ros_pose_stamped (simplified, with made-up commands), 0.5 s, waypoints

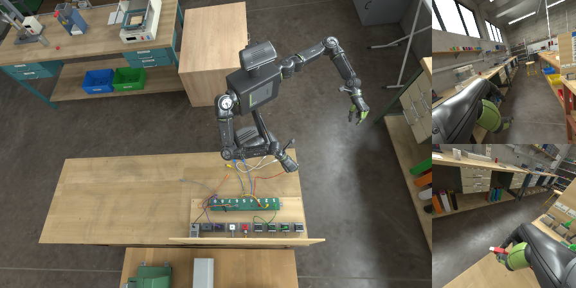R 513 -15 78, 2 36 -93, 100 3 3, 0, tips 16 36 125, 16 57 125, 7 45 63, -10 43 56, -22 42 51. L 499 386 229, 42 -46 -78, -88 0 -47, 20, tips 15 -22 124, 15 -71 126, 7 -43 74, -10 -40 66, -21 -39 60. Base. Camera 820 -507 1492, -45 9 -89, 48 87 -15
right_pose: {position: {x: 0.5135, y: -0.0148, z: 0.0778}, orientation: {x: -0.684, y: -0.706, z: -0.136, w: 0.120}}
right_gripper: {position: 0.0002}
right_thumb: {thumb_x: 0.0161, thumb_y: 0.0358, thumb_z: 0.1245}
right_index: {index_x: 0.0159, index_y: 0.0571, index_z: 0.1254}
right_middle: {middle_x: 0.0065, middle_y: 0.0450, middle_z: 0.0633}
right_ring: {ring_x: -0.0100, ring_y: 0.0433, ring_z: 0.0558}
right_little: {little_x: -0.0218, little_y: 0.0417, little_z: 0.0510}
left_pose: {position: {x: 0.4987, y: 0.3855, z: 0.2288}, orientation: {x: -0.627, y: 0.706, z: -0.329, w: 0.007}}
left_gripper: {position: 0.0204}
left_thumb: {thumb_x: 0.0149, thumb_y: -0.0218, thumb_z: 0.1244}
left_index: {index_x: 0.0151, index_y: -0.0712, index_z: 0.1255}
left_middle: {middle_x: 0.0067, middle_y: -0.0432, middle_z: 0.0736}
left_ring: {ring_x: -0.0097, ring_y: -0.0401, ring_z: 0.0660}
left_little: {little_x: -0.0214, little_y: -0.0389, little_z: 0.0595}
base: {forward: 0.0000, left: 0.0000, turn_left: 0.000}

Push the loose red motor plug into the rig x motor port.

right_pose: {position: {x: 0.5949, y: 0.0079, z: 0.0993}, orientation: {x: -0.723, y: -0.689, z: -0.046, w: 0.007}}
right_gripper: {position: 0.0000}
right_thumb: {thumb_x: 0.0205, thumb_y: 0.0591, thumb_z: 0.1149}
right_index: {index_x: 0.0203, index_y: 0.0338, index_z: 0.1148}
right_middle: {middle_x: 0.0065, middle_y: 0.0447, middle_z: 0.0629}
right_ring: {ring_x: -0.0101, ring_y: 0.0433, ring_z: 0.0560}
right_little: {little_x: -0.0212, little_y: 0.0410, little_z: 0.0514}
left_pose: {position: {x: 0.4984, y: 0.3848, z: 0.2293}, orientation: {x: -0.627, y: 0.706, z: -0.329, w: 0.007}}
left_gripper: {position: 0.0205}
left_thumb: {thumb_x: 0.0146, thumb_y: -0.0225, thumb_z: 0.1244}
left_index: {index_x: 0.0148, index_y: -0.0716, index_z: 0.1254}
left_middle: {middle_x: 0.0067, middle_y: -0.0432, middle_z: 0.0730}
left_ring: {ring_x: -0.0097, ring_y: -0.0411, ring_z: 0.0654}
left_little: {little_x: -0.0214, little_y: -0.0389, little_z: 0.0597}
base: {forward: -0.0002, left: -0.0001, turn_left: 0.000}
